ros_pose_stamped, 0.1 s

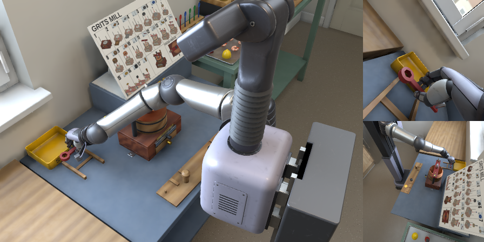R 682 -122 825, 24 -4 -97, 95 -17 25, 9, tips 12 28 104, 21 49 105, 5 49 105, -9 36 47. Base. Camera -55 506 1795, 32 -65 -69, -90 -44 -1
pose: {position: {x: 0.6824, y: -0.1218, z: 0.8247}, orientation: {x: 0.759, y: 0.639, z: 0.080, w: 0.096}}
gripper: {position: 0.0086}
thumb: {thumb_x: 0.0124, thumb_y: 0.0282, thumb_z: 0.1036}
index: {index_x: 0.0207, index_y: 0.0494, index_z: 0.1050}
middle: {middle_x: 0.0053, middle_y: 0.0493, middle_z: 0.1050}
ring: {ring_x: -0.0090, ring_y: 0.0357, ring_z: 0.0466}
base: {forward: 0.0000, left: 0.0000, turn_left: 0.000}

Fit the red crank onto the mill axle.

pose: {position: {x: 0.6590, y: -0.1554, z: 0.8667}, orientation: {x: 0.762, y: 0.636, z: 0.075, w: 0.094}}
gripper: {position: 0.0000}
thumb: {thumb_x: 0.0153, thumb_y: 0.0515, thumb_z: 0.0934}
index: {index_x: 0.0179, index_y: 0.0394, index_z: 0.1009}
middle: {middle_x: 0.0045, middle_y: 0.0379, middle_z: 0.0993}
ring: {ring_x: -0.0090, ring_y: 0.0357, ring_z: 0.0465}
